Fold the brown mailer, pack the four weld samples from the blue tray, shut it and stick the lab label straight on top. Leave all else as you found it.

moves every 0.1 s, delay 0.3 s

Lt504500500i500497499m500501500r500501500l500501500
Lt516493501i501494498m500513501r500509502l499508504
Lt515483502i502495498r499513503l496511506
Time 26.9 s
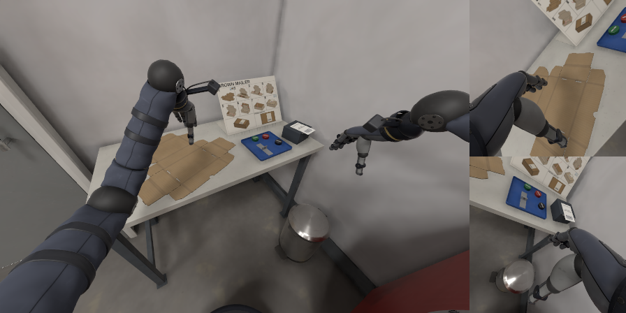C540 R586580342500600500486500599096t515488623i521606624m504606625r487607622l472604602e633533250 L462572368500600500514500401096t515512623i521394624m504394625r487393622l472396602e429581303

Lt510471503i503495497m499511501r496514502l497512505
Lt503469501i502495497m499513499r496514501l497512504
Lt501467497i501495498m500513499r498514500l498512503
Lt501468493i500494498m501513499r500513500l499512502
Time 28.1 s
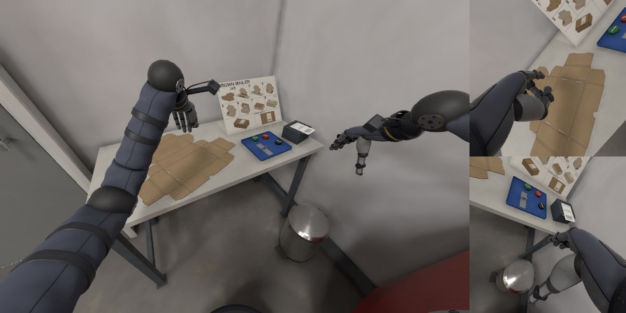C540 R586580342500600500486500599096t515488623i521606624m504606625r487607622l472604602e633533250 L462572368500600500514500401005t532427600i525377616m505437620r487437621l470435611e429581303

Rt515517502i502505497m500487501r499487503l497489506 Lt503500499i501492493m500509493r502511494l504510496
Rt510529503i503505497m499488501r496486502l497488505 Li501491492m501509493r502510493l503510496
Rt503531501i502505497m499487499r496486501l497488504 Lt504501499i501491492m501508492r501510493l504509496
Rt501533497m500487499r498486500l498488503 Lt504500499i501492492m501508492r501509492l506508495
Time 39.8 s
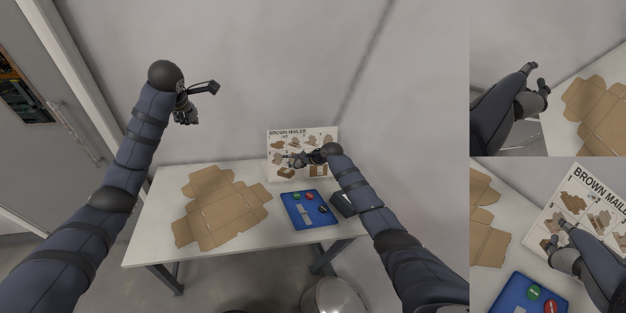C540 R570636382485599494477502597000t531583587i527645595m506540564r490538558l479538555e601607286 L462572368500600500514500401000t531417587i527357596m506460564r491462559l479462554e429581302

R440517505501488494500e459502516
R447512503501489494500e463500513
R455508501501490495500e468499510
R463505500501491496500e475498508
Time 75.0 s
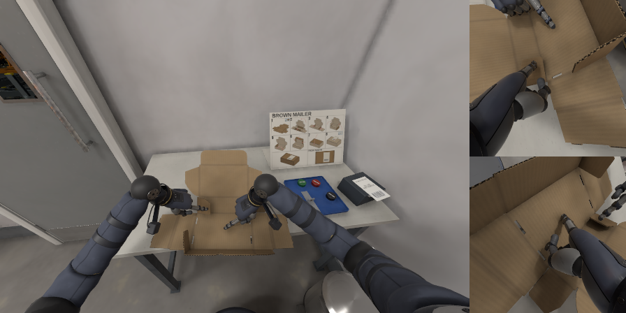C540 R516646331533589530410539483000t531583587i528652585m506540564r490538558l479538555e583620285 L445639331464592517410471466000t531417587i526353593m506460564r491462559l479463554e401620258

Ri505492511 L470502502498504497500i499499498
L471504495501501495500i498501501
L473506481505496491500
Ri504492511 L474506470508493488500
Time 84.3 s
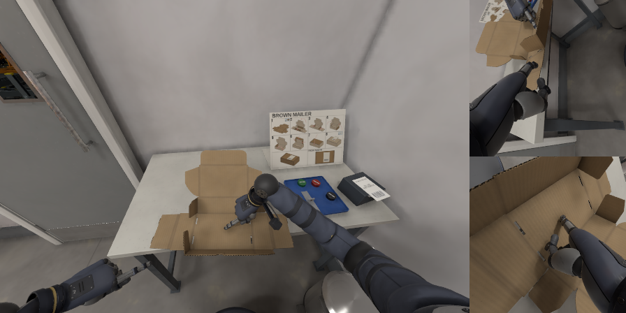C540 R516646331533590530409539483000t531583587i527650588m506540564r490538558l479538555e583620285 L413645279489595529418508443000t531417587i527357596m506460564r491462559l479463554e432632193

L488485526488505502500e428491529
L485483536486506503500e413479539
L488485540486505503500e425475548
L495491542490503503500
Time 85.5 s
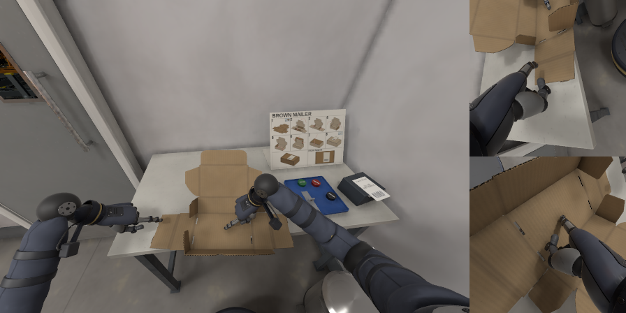C540 R516646331533590530409539483000t531583587i528650589m506540564r490538558l479538555e584620286 L409638315480598502414484452000t531417587i527357596m506460564r491462559l479463554e393621236

Ri503492511 L504532517500501501500
Ri504492511 L502527506
L501516500501500500500
L501510499
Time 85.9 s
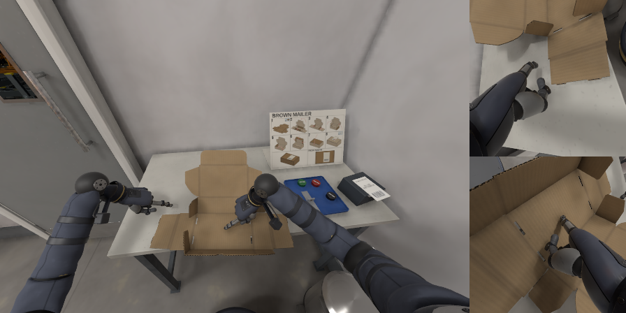C540 R516646331533590530409539483000t531583587i527650588m506540564r490538558l479538555e583620285 L412642332476597499415479452000t531417587i527357596m506460564r491462559l479463554e397620252

L501509499
Ri505491511 L500506494i500501502
L500504489i500503505
L500503486499498501500i503504505
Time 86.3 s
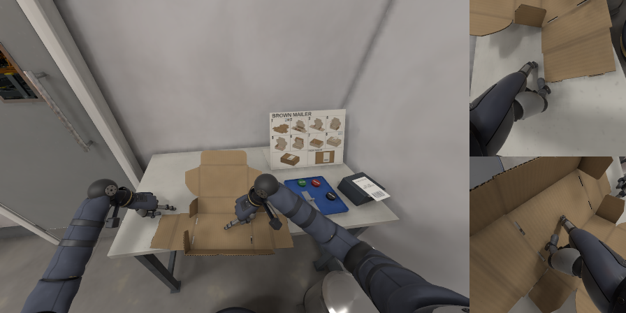C540 R516646331533590530409539483000t531583587i527650589m506540564r490538558l479538555e584620286 L412650333476597500415479452000t531417587i527357596m506460564r491462559l479463554e398622250

Ri505491511 L500502485499496501500i505506507
L499502485499496501500i508507507
Ri504491511 L499503485499496502500i509508508
L499503485499496502500
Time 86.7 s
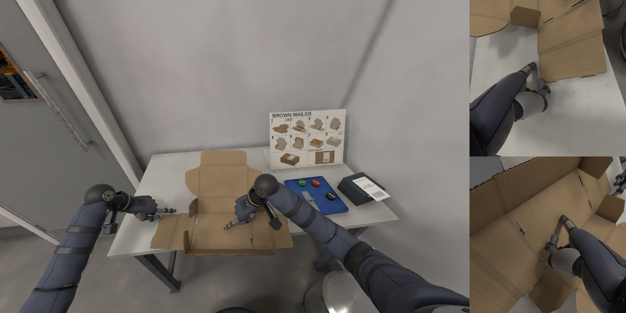C540 R516646331533590530409539483000t531583587i528650588m506540564r490538558l479538555e583620285 L412651329477597500415480451000t531417587i524354595m506460564r491462559l479463554e398623246

Ri501492511 L499503485498496502500i507508507
Ri498492511 L499504490i505508507
Ri495492511 L500503496i502507507
Ri493492511 L500496500i500507507
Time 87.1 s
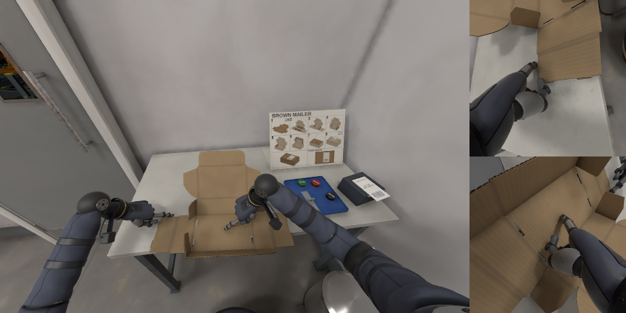C540 R516646331533590530410539483000t531583587i530650588m506540564r490538558l479538555e583620285 L412651323477597499419480444000t531417587i528356596m506460564r491462559l479463554e397624239

Ri493492511 L499488502i498504505
Ri494492511 L499484504499501501500i496503504
L499483502500501500500i496499499
Ri497492511 L500490486503501499500i499496496e499502485
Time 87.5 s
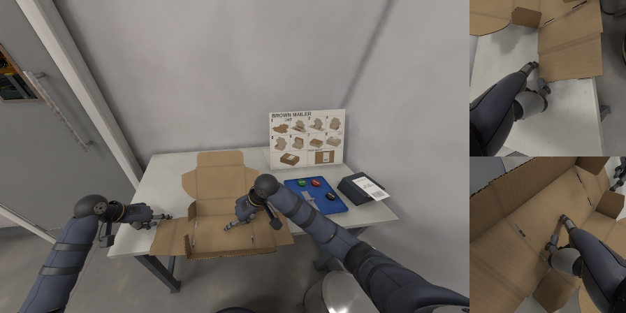C540 R516646331533590530410539482000t531583587i529650587m506540564r490538558l479538555e583620286 L412651321477597498421480442000t531417587i529357597m506460564r491462559l479463554e397624238

Ri499492511 L500497469506501498500i501496495e500507459
Ri501492511 L500502459508500497500e502506445
Ri502492511 L500502458508500496500i501499498e505503442
Ri503492511 L501502459508501496500e510501442
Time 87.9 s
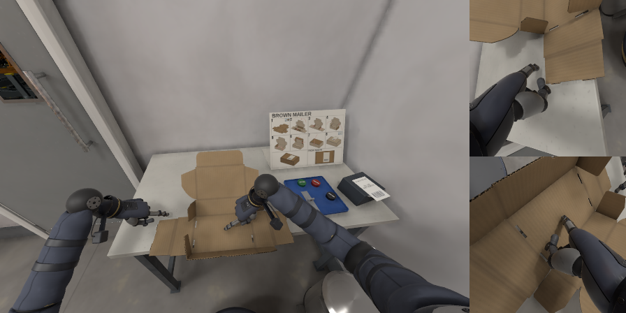C540 R516647331533590530410539481000t531583587i526651587m506540564r490538558l479538555e584620285 L412644319476597500420480443000t531417587i525360600m506460564r491462559l479463554e395623237

Ri503492511 L501503460508501496500e515499443
L501503460507501497500e520496443
L501502460507501497500e525493445
Ri500492511 L501502461508501497500
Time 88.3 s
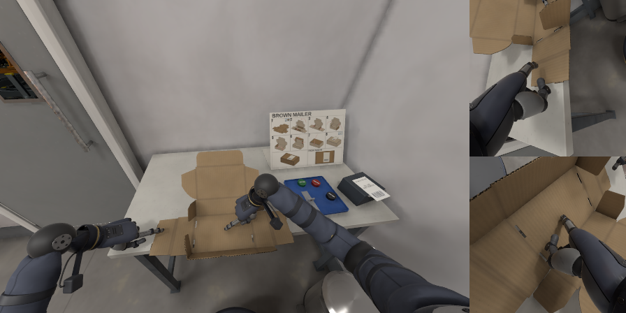C540 R516646331533590530410539482000t531583587i528650587m506540564r490538558l479538555e584620286 L412644302482598512419492442000t531417587i527357597m506460564r491462559l479463554e398625213

Ri498492511 L501502463507500497500
Ri497492511 L501502478504500498500
Ri497492511 L500501494
Ri497492511
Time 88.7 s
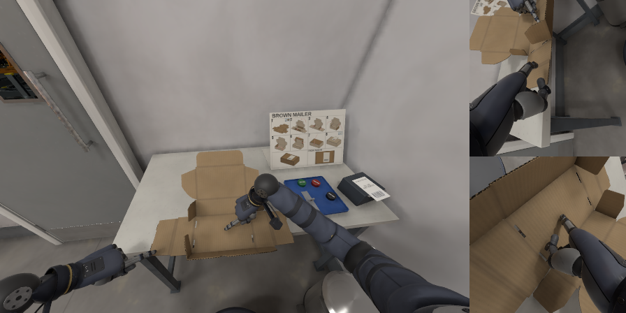C540 R516646331533590530410539482000t531583587i529650587m506540564r490538558l479538555e584620286 L413645285487596525418504443000t531417587i527357596m506460564r491462559l479463554e409622188

Ri498492511
L500501501
Ri499492511
hold
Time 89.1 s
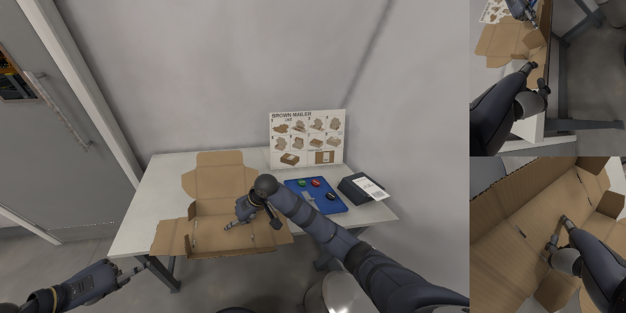C540 R516646331533590530410539482000t531583587i527650588m506540564r490538558l479538555e584620286 L413645279488595529418507443000t531417587i527357596m506460564r491462559l479463554e414620180

Ri500492511 L499501501
Ri501492511
hold
Ri501492511
hold
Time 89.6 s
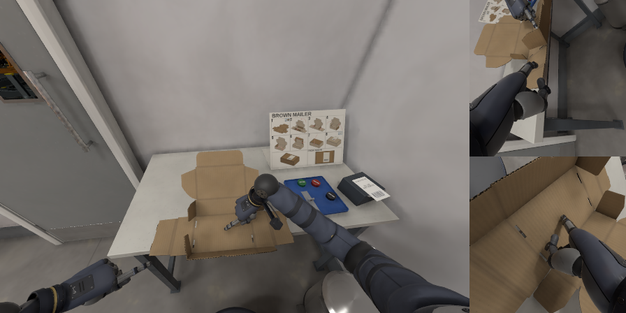C540 R516646331533590530410539481000t531583587i527650587m506540564r490538558l479538555e584620286 L413645279488595528418507443000t531417587i527357596m506460564r491462559l479463554e414620181

Ri500492511 L500507502503500499500
L498518503508499497500
Ri499492511 L497526504512497496500
Ri498492511 L496529504513497497500
L496529505513497497500e531507497
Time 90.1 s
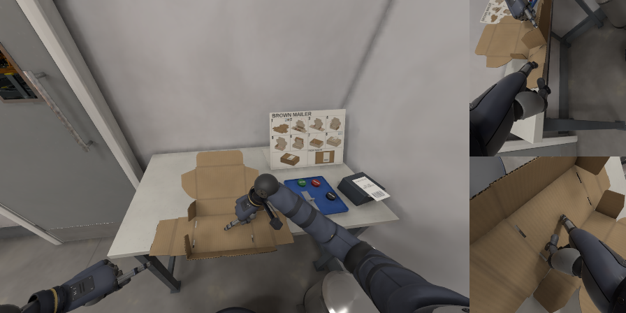C540 R516646331533590530410539482000t531583587i528650587m506540564r490538558l479538555e584620286 L413646279489595530418508443000t531417587i527357596m506460564r491462559l479463554e415620180

Ri498492511 L497529506514497496500e525506500
L497528507514497496500e514503499
L497528506513497497500e507502500
L498522509510498498500e499501502
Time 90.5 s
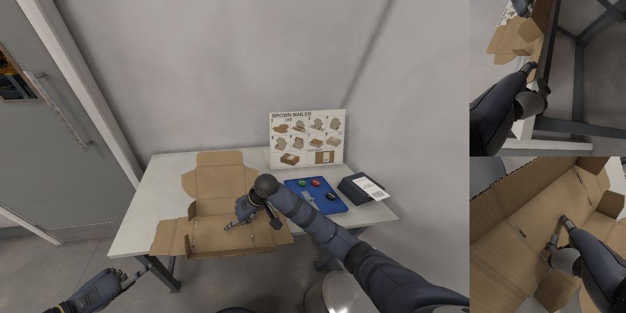C539 R516646331533590530410539482000t531583587i527650588m506540564r490538558l479538555e584620286 L411659282493587549422526443000t531417587i527357596m506460564r491462559l479463554e427622177

Ri499492511 L501510514e491502505
Ri500492511 L502501517e490504508
L503499518e493506510
L503496515
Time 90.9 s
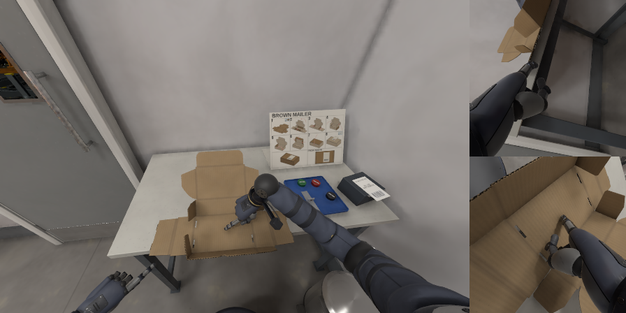C539 R516646331533590530410539482000t531583587i527650588m506540564r490538558l479538555e584620286 L411669285495578563425539446000t531417587i527357596m506460564r491462559l479463554e431623178

Ri500492511 L501490507
Ri500492511 L500485502
L500483501
L501482502i500500501
